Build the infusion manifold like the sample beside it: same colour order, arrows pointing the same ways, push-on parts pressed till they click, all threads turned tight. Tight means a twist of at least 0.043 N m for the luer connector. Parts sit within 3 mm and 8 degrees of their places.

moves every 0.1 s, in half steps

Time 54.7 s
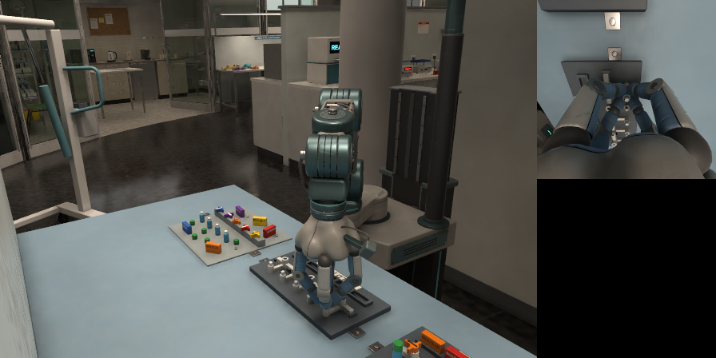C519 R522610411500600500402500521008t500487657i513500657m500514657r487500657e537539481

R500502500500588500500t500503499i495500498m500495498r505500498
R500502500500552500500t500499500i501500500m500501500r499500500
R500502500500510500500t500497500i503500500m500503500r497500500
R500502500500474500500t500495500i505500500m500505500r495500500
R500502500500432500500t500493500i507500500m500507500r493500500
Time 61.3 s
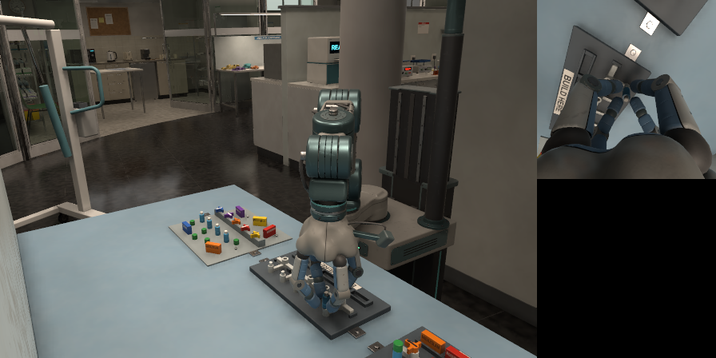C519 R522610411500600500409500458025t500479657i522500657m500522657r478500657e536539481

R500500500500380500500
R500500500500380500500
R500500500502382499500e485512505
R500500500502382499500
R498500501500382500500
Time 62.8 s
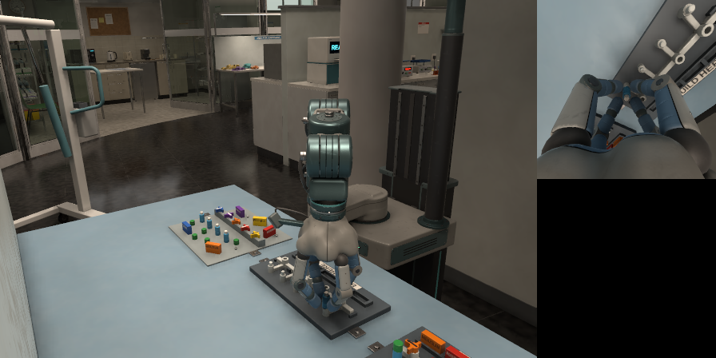C519 R522610411500600500589500545023t500479657i521500658m500521657r479500657e530545482

R500500500t500504500i495500500m500495500r504500500
R500500500500508500500t500504500i495500500m500495500r504500500
R498500501500550500500t500504500i495500500m500495500r504500500
R500500500500588500500t500504500i495500500m500495500r504500500
R500500500500610500500i500500499m500500499r504500500
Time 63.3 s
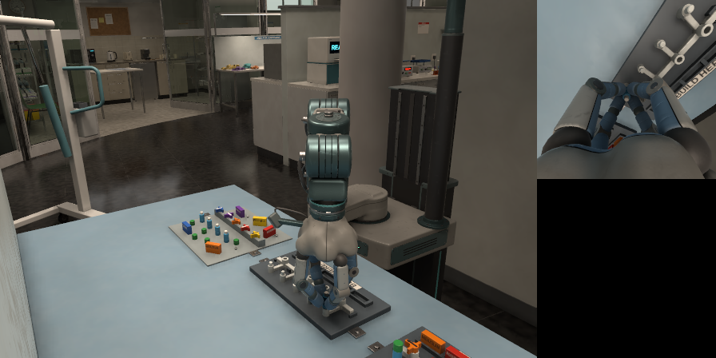C519 R521610411500600500593500537011t500485657i515500658m500515658r484500657e530544482

R500500500500618500500t500502498i495500497m500495497r503500498e501498502
R502500499500618500500t500507496i487500493m500487493r510500494
R500500500500618500500t500511493i480500489m500480489r516500490
R500500500500620500500t500512494i480500489m500480489r518500490
R500498500500620500500
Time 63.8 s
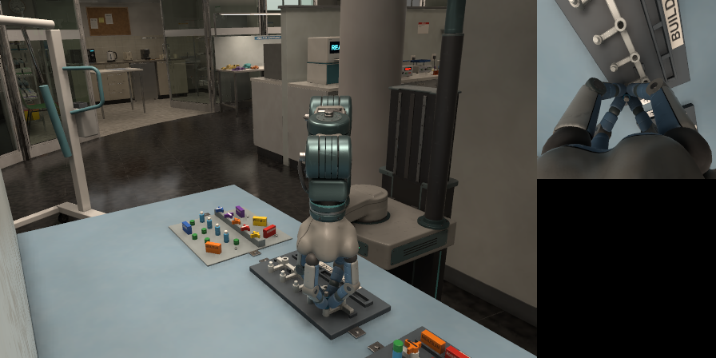C519 R522610411500600500571500430008t500487656i513500657m500514657r486500656e531543482

R500498500500620500500
R500498500500618500500
R500498500500618500500
R500498500500620500500
R500498500500620500500e503498497
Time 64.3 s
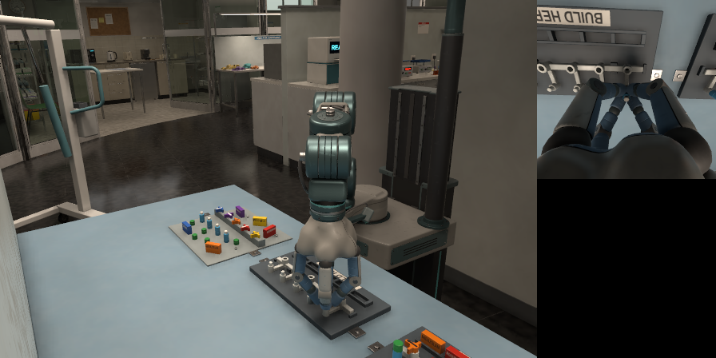C519 R522610411500600500472500404008t500487657i513500657m500513657r486500656e534540482

R500498500500620500500
R500498500500618500500
R500498500500618500500
R500498500500620500500
R500498500500620500500
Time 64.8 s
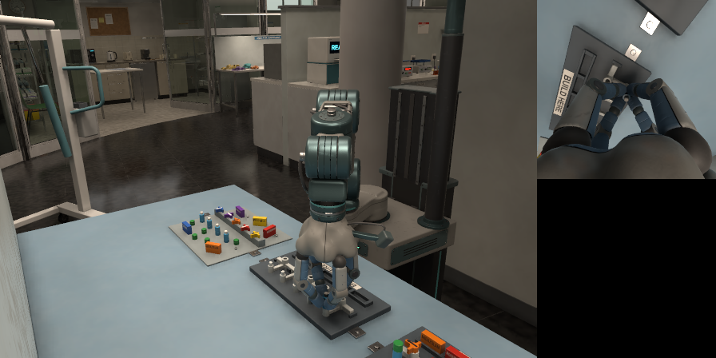C519 R522611411500600500402500479008t500487657i513500657m500514657r486500656e536539481

R500498500500620500500
R500498500500618500500
R500498500500602500500
R501498502500572500500
R501498502500540500500
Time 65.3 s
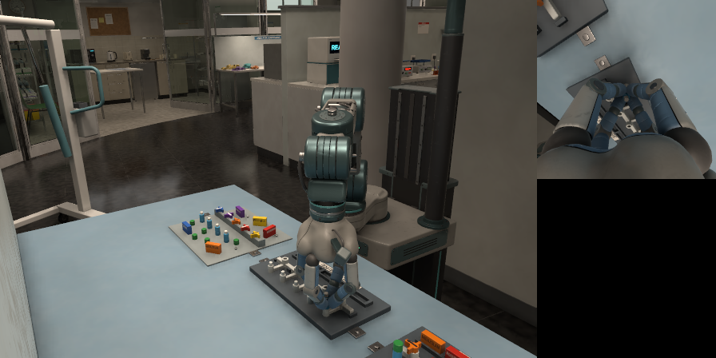C519 R522611411500600500421500561008t500487657i513500657m500514657r486500657e538538481

R501498502500518500500
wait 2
Rt500509495i486500492m500486492r514500492
Rt500503499i495500498m500495498r505500498
Rt500499500i501500500m500501500r499500500
Rt500497500i503500500m500503500r497500500
Rt500495499i505500499m500505499r495500499
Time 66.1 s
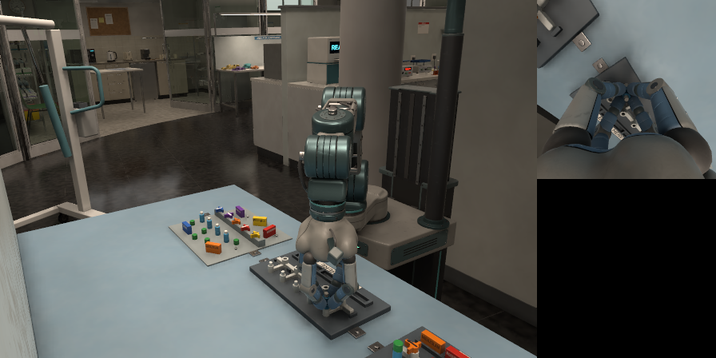C519 R522610411500600500429500570012t500485657i515500658m500516658r484500657e538538481

Rt500492500i508500499m500508499r493500500
Rt500494500i507500500m500506500r495500500
Rt500497501
Ri501500501
R500492500
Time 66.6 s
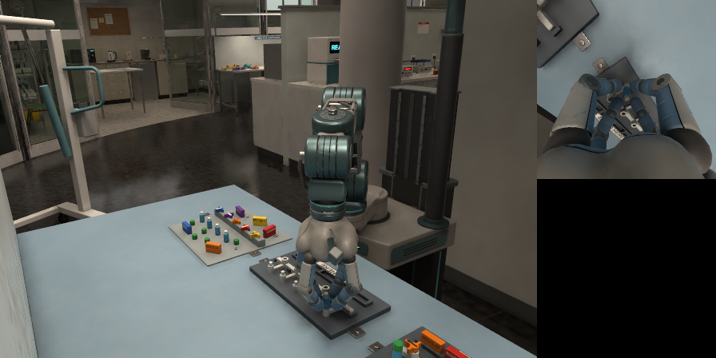C519 R522610411500600500429500571026t500477657i523500657m500522657r478500657e538538481

R500482500
R500468500
R497458505500494500500
R481454527500478500500
R461458552500460500500
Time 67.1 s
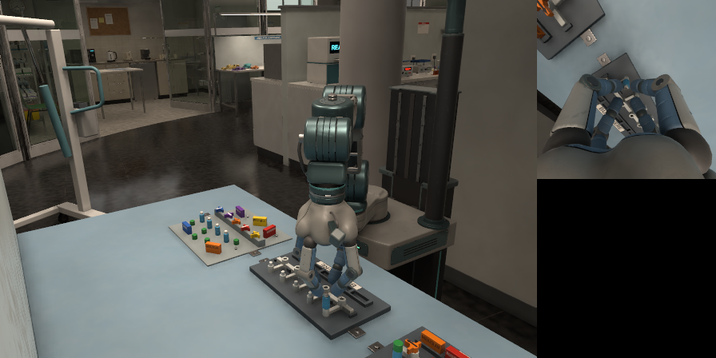C519 R520602413500600500425500566026t500477658i522500658m500523657r478500657e538537483

R447472573500442500500
R444486582502428499500e465476571
R444496582502422499500e465480571
R444498578500422500500e470484566
R451500572500422500500e474488560
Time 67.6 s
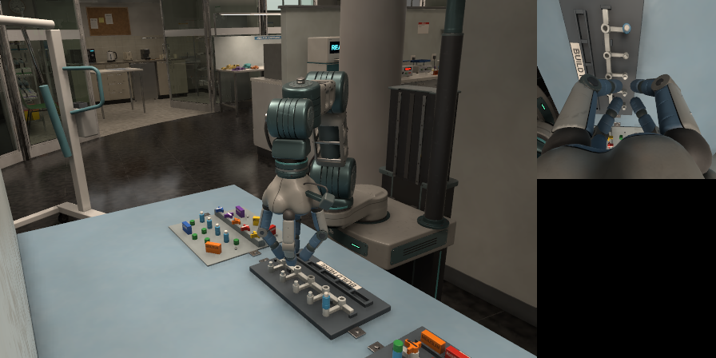C519 R506598433500600499400500510026t500477658i522500658m500523657r478500657e530531501

R454500568502420499500
R453500567502420499500
R455498564500422500500
R455500564500422500500
R455500564502422499500
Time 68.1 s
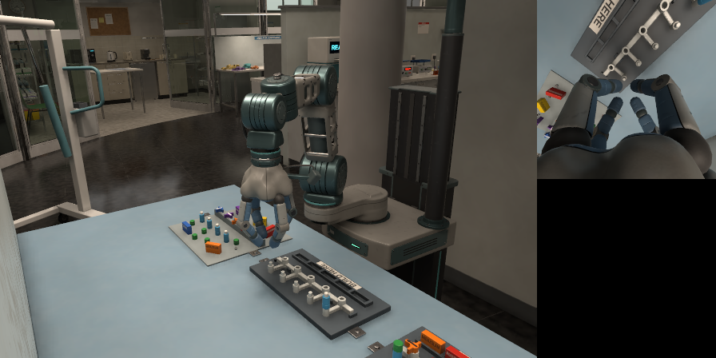C519 R495598448500600499415500448026t500477658i522500658m500523657r478500657e525529515

R453500565502422499500
R453500567500422500500
R453500571500420500500
R449498572500420500500
R444500578500422500500
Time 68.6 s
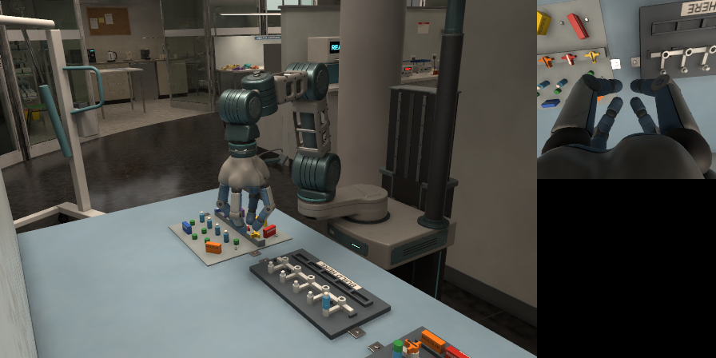C519 R482598468500600500476500403026t500477658i522500658m500523657r478500657e521528528

R444500582500424500500
R445504580501434502500
R451508572502448501500
R463512551502466499500
R476514532500482500500
